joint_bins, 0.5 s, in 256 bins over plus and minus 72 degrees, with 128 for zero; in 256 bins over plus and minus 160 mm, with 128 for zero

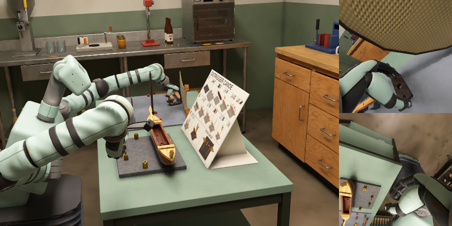R joints 100 130 -56 96 -67 134 -93, 403 -385 233, 31 93 -20, -43 -5 -90, 20, tips 13 23 105, 20 55 105, 5 56 105. L joints 100 81 -60 57 102 -76 39, 732 512 45, 0 0 -100, -96 -28 0, 56, tips 13 -6 105, 20 -73 105, 6 -74 105. Torso joints 46. Base. Camera 357 -1330 626, 17 93 -32, 98 -20 -5

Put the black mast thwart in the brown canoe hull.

128 128 128 128 128 128 128 64 128 128 128 128 128 128 128 128 128 129 139 131 139 135 121 130 129 128 131 128 128 127 128 128 127 128 128 128 128 128
